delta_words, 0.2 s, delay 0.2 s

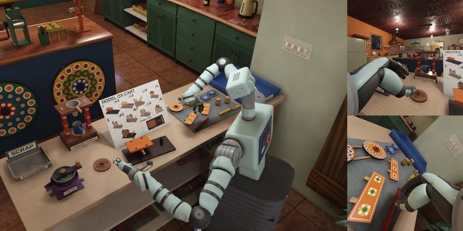R 206 1188 1631, 8 100 3, 72 -8 69, 23, tips 13 21 104, 17 57 105, 3 57 105. L -208 1109 1080, -23 52 82, 90 44 -2, 30, tips 13 -18 104, 18 -60 105, 3 -60 105. Base. Camera 2088, 2 60 80, 100 -4 0

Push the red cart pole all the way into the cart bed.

R right 13 down 6 away 3 tipaway 2 cw 17 tipleft 1 open 1t500500500i500501500m500501500 L right 0t500500500i500500500m500500500 B500500500
